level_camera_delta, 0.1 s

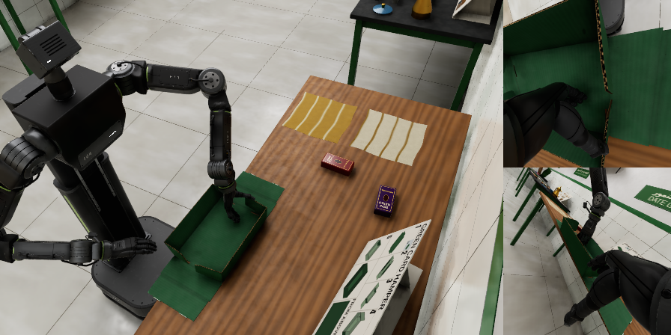R -459 1223 711, 39 91 12, 87 -41 29, 81, tips 13 -10 103, 17 89 104, 4 90 105, -10 90 102, -23 86 87. L -107 1226 880, 75 66 -6, 64 -70 32, 81, tips 13 7 103, 18 -88 105, 3 -90 106, -10 -90 102, -23 -87 86. Base. Camera 2075, -5 75 66, 100 7 0

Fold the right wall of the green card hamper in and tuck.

R500500501t500500500i500500501m500500500r500500500l500502499 L499506501501500500500t500499501i506481490m500500500r500500500l500499499
